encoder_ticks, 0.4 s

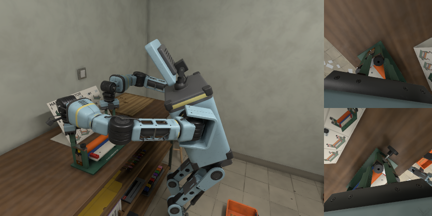R joints 127 17 -92 83 -80 92 127, 533 -48 160, 1 0 -100, -87 -49 -1, 33. L joints 123 25 -88 57 93 -97 -127, 648 228 159, 1 0 -100, 36 -93 0, 34. Torso joints 415. Base. Camera 226 1009 719, -2 -91 -41, -100 0 5
3494,2236,996,2993,1143,3093,3495,33,3444,2333,1043,2697,3101,945,604,34,415,0,0,2048

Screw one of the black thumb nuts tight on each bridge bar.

3474,2237,1026,2995,1120,3115,2911,33,3453,2331,1027,2696,3112,949,1195,34,416,0,0,2048
